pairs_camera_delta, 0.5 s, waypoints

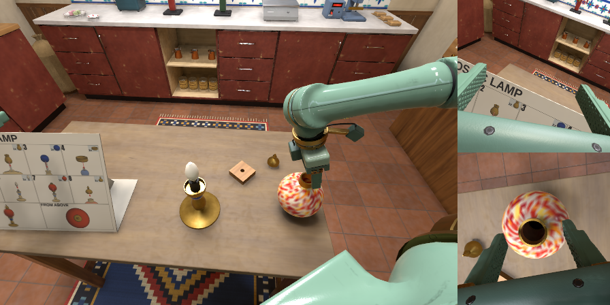R 213 50 527, 31 64 70, 2 73 -68, 68. L -524 -58 407, -28 -51 81, 96 -22 19, 110. Base. Camera 618, 0 -68 -73

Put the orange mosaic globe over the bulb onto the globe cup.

R: position x=+0 y=+22 z=+32 rotation rx=+0.0 ry=+0.1 rz=+0.0 | L: position x=+0 y=+0 z=+0 | base forward=+0 left=+0 turn_left=+0.0
